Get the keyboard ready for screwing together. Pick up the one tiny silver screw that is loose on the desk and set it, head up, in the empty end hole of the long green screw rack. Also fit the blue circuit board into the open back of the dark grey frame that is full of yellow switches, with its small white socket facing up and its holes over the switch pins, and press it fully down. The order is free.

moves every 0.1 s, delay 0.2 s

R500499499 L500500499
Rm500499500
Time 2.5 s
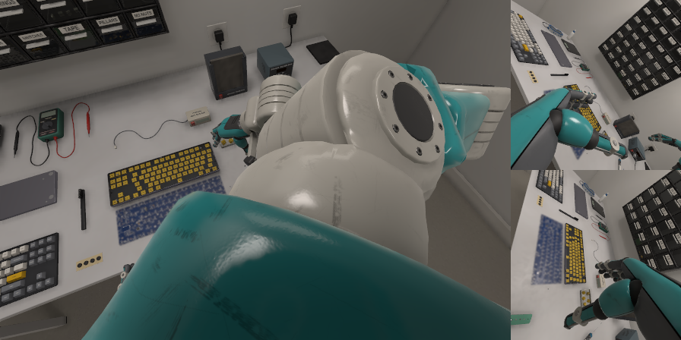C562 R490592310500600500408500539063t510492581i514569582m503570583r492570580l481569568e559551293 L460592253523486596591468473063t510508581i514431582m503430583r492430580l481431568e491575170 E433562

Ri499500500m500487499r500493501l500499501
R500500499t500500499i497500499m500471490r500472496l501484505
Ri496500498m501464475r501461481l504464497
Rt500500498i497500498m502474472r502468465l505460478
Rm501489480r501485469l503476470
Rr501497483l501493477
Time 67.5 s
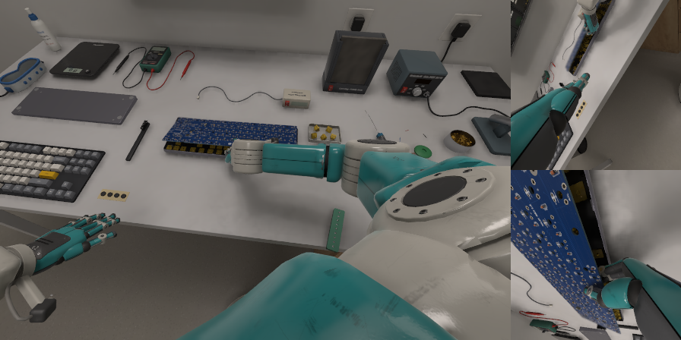C556 R489607342473516595490598481000t509527582i517533582m504534583r493529537l486528533e545566295 L438591269497599488474488404019t537432549i518406564m503400569r489405564l474418555e418537207 E462556

R503500501i496489495 Lm500499498
R503500501500499500500
R502500500500499500500
R502499500t504523487i496490495m499488493 Lm500499499
R502499500501499500500 Lm500499499
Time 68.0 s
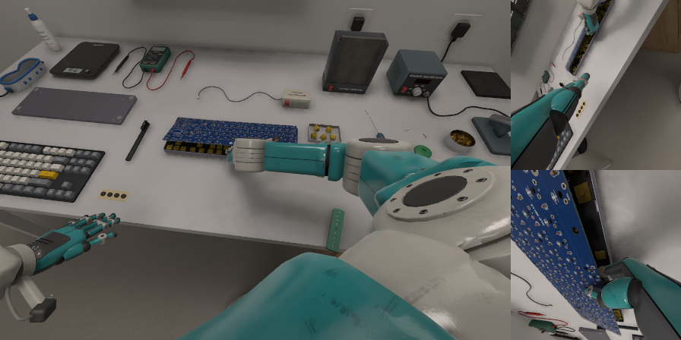C556 R490607343471516594490598480000t509527582i517533583m504534583r493529537l486528533e546566295 L437591269497599488474488404019t537432549i518406564m503399568r489405564l474418555e418537207 E462556

R502500500501498500500i497488494
R502500500i500486493 Lm500499498
R502500500
R502500500i498488494
R502502500500500500500 Lm500499499
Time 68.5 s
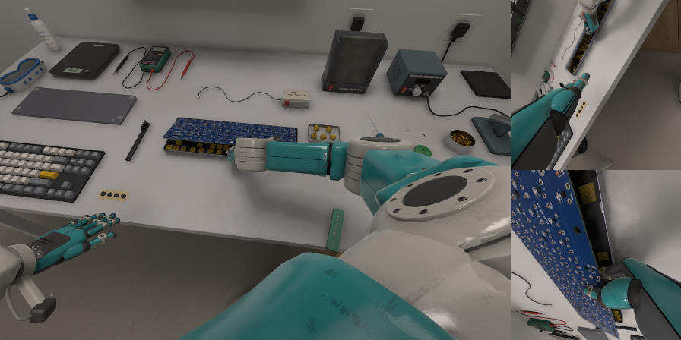C556 R490607344469515594491598481000t509527582i515533583m505534583r493529537l486528533e546566295 L437591269497599488474488404019t537432549i518406564m503399568r489405564l474418555e418537207 E462556

R501502499i497490495
R501502498500501500500
Lm500499498
R501500499
hold
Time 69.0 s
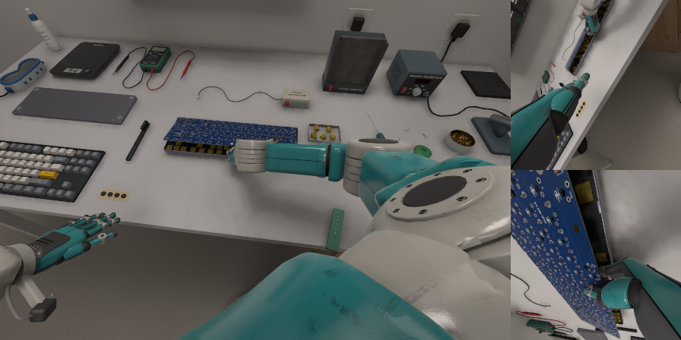C556 R490608344470516594491598481000t510527582i517533583m505534583r493529537l486528533e546566295 L437591269497599488474488404020t537432549i518406564m503398567r489405564l474418555e418537208 E462556

Lm500499499
Lm500499499
hold
Lm500499498
Rt502513495i498495498m499494497
Rt499500500i500499500m500499500
R501500499t500498500i500502500m500502500 Lm500499499
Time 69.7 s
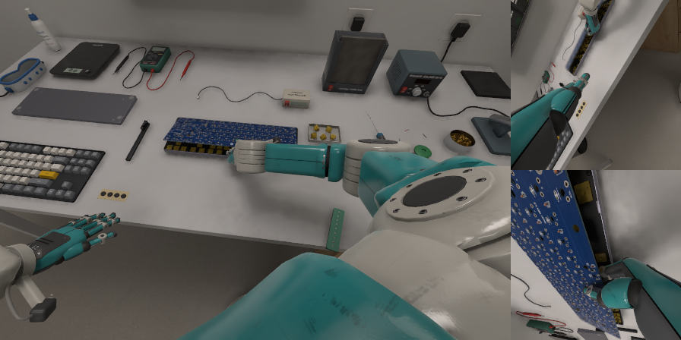C556 R490608344470516594490598481000t510527582i517533583m505534583r493529537l486528533e546566295 L437591269497599488474488404019t537432549i518406564m503399568r489405564l474418555e418537207 E462556

Rt500497500i500504500m500504500 Lm500499499
Rt500491499i501511500m500511499r500500501l500500501
Ri500510499m500513499r500498504l501498502 Lm500499498
Rt500495500i499506500m500513500r500499503l500499503
Ri498502500m499512500r500499504l500499504
